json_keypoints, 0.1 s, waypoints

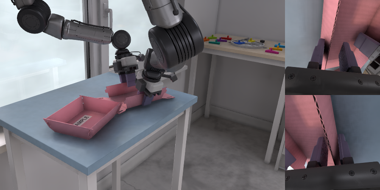R 369 -130 23, 9 31 -95, -26 -91 -32, 24. L 397 -32 54, -9 -31 -95, -25 -91 33, 32. Camera -434 -693 436, 75 54 -38, 59 -81 3
{"right": {"points": [358.5, -167.5, 136.0, 374.8, -110.1, 29.6, 363.6, -150.0, 15.4]}, "left": {"points": [407.2, 5.6, 167.7, 390.2, -55.6, 62.7, 403.2, -8.6, 45.8]}}

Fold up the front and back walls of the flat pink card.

{"right": {"points": [358.4, -166.1, 136.5, 374.9, -109.1, 30.0, 363.8, -148.4, 16.0]}, "left": {"points": [402.3, -10.2, 153.7, 386.4, -67.9, 47.5, 397.0, -29.7, 33.5]}}
